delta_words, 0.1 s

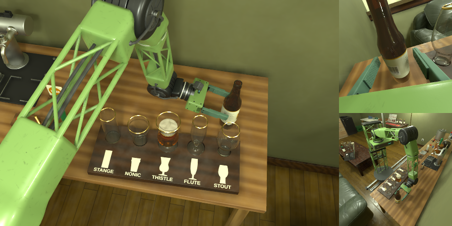R 215 951 667, 94 21 -26, -26 0 -96, 84. Camera 1049, 1 83 56, 100 -1 0

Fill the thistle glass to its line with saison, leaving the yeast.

R left 38 up 13 away 11 tipaway 0 open 11
